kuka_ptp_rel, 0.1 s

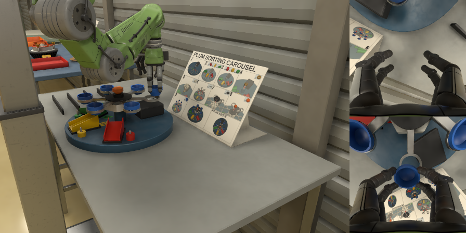R joints -32 -29 57 89 108 161 80, 351 -34 172, 0 -1 -100, 51 86 -1, 41, tips 19 -30 146, 18 26 146, -18 25 146, -18 -28 146. L joints 0 -15 48 83 111 158 50, 450 200 164, 0 0 -100, -49 87 0, 66, tips 19 41 147, 18 -41 147, -18 -41 146, -18 41 146. Torso joints 808. Base. Camera -148 -969 489, 49 78 -39, 85 -53 0

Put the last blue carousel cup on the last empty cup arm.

R: PTP_REL {A1 -0.78, A2 0.28, A3 -0.39, A4 0.14, A5 -0.08, A6 0.09, A7 0.69}
R: GRIP(26.3)
L: GRIP(66.1)
